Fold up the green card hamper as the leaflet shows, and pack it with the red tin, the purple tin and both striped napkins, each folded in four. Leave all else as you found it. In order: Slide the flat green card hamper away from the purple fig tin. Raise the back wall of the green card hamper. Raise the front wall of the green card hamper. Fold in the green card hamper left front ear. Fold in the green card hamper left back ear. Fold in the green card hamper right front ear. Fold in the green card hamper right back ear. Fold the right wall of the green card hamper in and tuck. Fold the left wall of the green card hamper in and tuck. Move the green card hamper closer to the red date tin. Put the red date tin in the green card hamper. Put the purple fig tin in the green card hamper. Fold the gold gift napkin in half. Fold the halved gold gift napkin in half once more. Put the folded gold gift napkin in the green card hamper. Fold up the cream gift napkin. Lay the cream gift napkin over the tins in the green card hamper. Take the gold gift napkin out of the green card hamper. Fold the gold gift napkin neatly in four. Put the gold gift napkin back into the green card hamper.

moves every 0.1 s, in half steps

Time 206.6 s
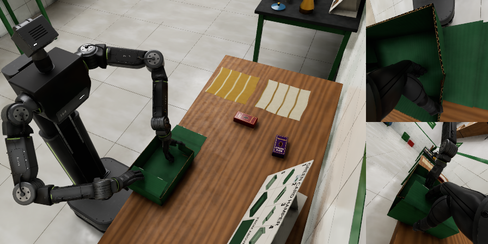C549 R424795423517597519563475573067t512499605i517578606m504580605r490580602l476581590e330757394 L473804470575566494564430533080t513508603i517414605m503410606r490410602l477413586e452715537

hold
Rm499499500
Ri500501499
hold
Ri501502500
hold
R503504501497500503500t500503499i500494500m499495500r500495500l500498501
R507504506493498505500t500508500i500491500m500490500r500494500l500493502 Lt502499500
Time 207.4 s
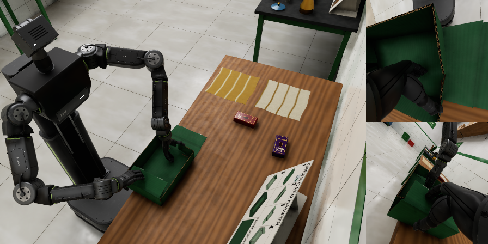C549 R424795424516597519563475573064t513501604i518577605m503579605r490578602l476580590e331757394 L473804470575566494564430533080t513508603i517413605m503410606r490410602l477413586e452715537

R512506510490498508500t500502500i500499500m500498500r500494500l501495502
R513508512487498511500t500512500i500494500m500495500r500494500l500494501 Lt501499500
R511510511487498511500t501522498i500488500m500492500r500495500 Li508476486
R508512510487498511500t502531495i499483499m500490500l500497500
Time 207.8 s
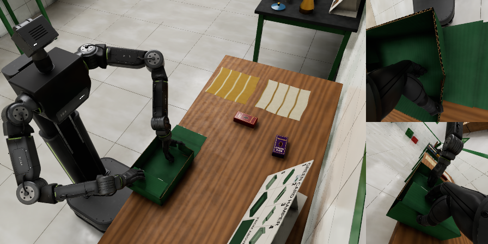C549 R425796425511598513563483576041t513517604i518570606m504571605r490571602l477572592e334757395 L473804470575566494564430533080t514508602i517414605m503410606r490410602l477413586e452715537

R506514504487496511500t502525494i499482498m500489499
R503514503487496511500t500490501i500501500m500499501
R503516503487496511500t499486501i500504500m500502501
R503516503490498508500t499485500i501505500m500504501
